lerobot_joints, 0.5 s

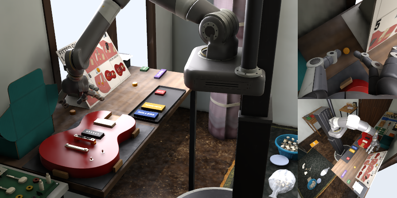R joints 24 65 47 102 100 -68 52, 680 18 64, 33 -33 -88, -71 -70 1, 37, tips 0 -31 176, 30 125 157, 0 30 178, -30 125 157. Torso joints 841. Base. Camera -62 1448 855, 24 -86 -45, -97 -25 -3
{"j1.pos": 24.1, "j2.pos": 64.8, "j3.pos": 47.2, "j4.pos": 101.6, "j5.pos": 100.2, "j6.pos": -68.2, "j7.pos": 52.0, "grip.pos": 25, "thumb_x.pos": 0.0, "thumb_y.pos": -31.3, "thumb_z.pos": 175.9, "index_x.pos": 30.3, "index_y.pos": 124.8, "index_z.pos": 156.9, "middle_x.pos": 0.0, "middle_y.pos": 29.5, "middle_z.pos": 177.9, "ring_x.pos": -30.3, "ring_y.pos": 124.6, "ring_z.pos": 156.8, "t1.pos": 841.3, "forward.pos": 0.0, "left.pos": 0.0, "turn_left.pos": 0.0}

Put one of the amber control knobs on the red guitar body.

{"j1.pos": 23.7, "j2.pos": 65.8, "j3.pos": 46.5, "j4.pos": 101.1, "j5.pos": 98.3, "j6.pos": -67.3, "j7.pos": 52.9, "grip.pos": 25, "thumb_x.pos": 0.0, "thumb_y.pos": -31.4, "thumb_z.pos": 176.3, "index_x.pos": 30.3, "index_y.pos": 124.2, "index_z.pos": 157.1, "middle_x.pos": 0.0, "middle_y.pos": 29.8, "middle_z.pos": 178.0, "ring_x.pos": -30.3, "ring_y.pos": 124.7, "ring_z.pos": 156.7, "t1.pos": 841.3, "forward.pos": 0.1, "left.pos": 0.0, "turn_left.pos": 0.0}
